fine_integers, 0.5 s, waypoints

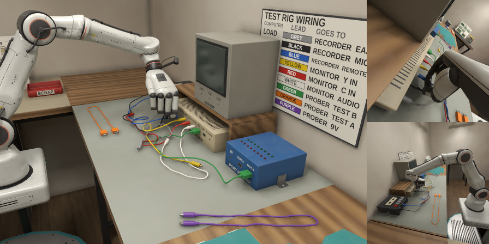R 652 -46 35, -2 -5 -100, 0 -100 5, 0, tips 24 55 155, 26 74 157, 10 64 89, -15 61 79, -31 59 72. Base. Camera 223 -1093 519, 39 83 -40, 90 -43 0
65160,-4622,3493,30888,-42,-297,0,2426,5490,15516,2648,7440,15679,955,6434,8857,-1456,6078,7925,-3113,5946,7220,0,0,0

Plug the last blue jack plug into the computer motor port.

65461,-4400,3646,30887,-42,-288,0,2523,6105,15208,2748,6843,15374,952,6377,8867,-1409,6058,7918,-3014,5882,7267,5,1,0
